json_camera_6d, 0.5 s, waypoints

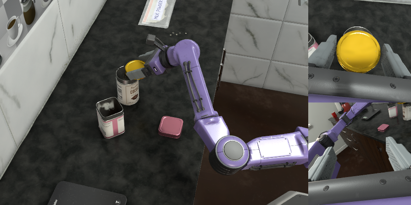R 550 -338 1336, -70 62 -36, -66 -38 64, 94. L -56 -120 1317, -74 15 65, 41 -66 62, 83. Camera 1056, 1 -68 -73
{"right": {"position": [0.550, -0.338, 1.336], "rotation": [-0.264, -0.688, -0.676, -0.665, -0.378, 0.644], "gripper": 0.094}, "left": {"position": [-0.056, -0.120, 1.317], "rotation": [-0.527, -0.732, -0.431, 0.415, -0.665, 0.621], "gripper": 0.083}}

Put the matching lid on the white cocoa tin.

{"right": {"position": [0.551, -0.338, 1.336], "rotation": [-0.264, -0.688, -0.676, -0.665, -0.378, 0.644], "gripper": 0.094}, "left": {"position": [-0.079, -0.121, 1.332], "rotation": [-0.360, -0.745, -0.562, 0.413, -0.667, 0.620], "gripper": 0.073}}
